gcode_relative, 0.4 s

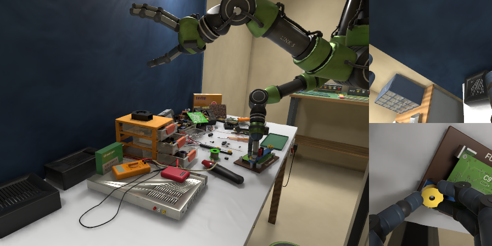R 340 23 59, 0 -1 -100, 32 -95 1, 14, tips 0 -16 144, 12 16 146, -12 14 145. L 561 444 495, 93 35 -9, 12 -54 -83, 126, tips 0 75 145, 12 -74 147, -12 -74 147. Base. Camera 170 945 475, 45 -84 -30, -87 -48 3

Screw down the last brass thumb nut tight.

T1 G91 G1 X0.6 Y0.3 Z0.0 A0.2 B-0.1 C-29.8 S0.0
T1 M100 (thumb) 0.0 -2.1 1.2
